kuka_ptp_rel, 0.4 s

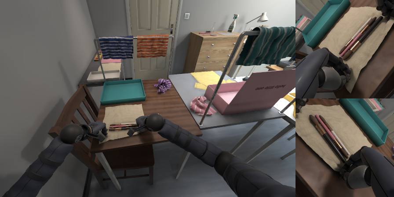R joints 35 22 -51 108 20 -80 37, 524 -39 794, 3 1 -100, 94 33 3, 0, tips 18 50 119, 16 61 125, 5 42 123, -12 48 122, -28 50 109. L joints 22 35 -30 115 31 -75 20, 518 170 800, 4 -1 -100, -94 35 -4, 0, tips 15 -43 123, 22 -55 126, 5 -51 124, -13 -54 122, -28 -57 109. Torso joints 637. Base. Head -9 40. Camera 134 -13 1359, 76 -12 -64, -16 -99 0

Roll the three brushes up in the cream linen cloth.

R: SET_ring({ring_x 0.0, ring_y -1.1, ring_z 0.0})
L: PTP_REL {A1 -0.90, A2 0.49, A3 0.23, A4 1.11, A5 -0.30, A6 0.19, A7 0.38}
L: GRIP(14.6)
L: SET_thumb({thumb_x 0.5, thumb_y 3.6, thumb_z -0.4})
L: SET_index({index_x -0.4, index_y -8.0, index_z 0.5})
L: SET_middle({middle_x -1.1, middle_y -5.8, middle_z 0.2})
L: SET_ring({ring_x 0.5, ring_y -7.3, ring_z -0.1})
L: SET_little({little_x 0.0, little_y -5.0, little_z 0.1})
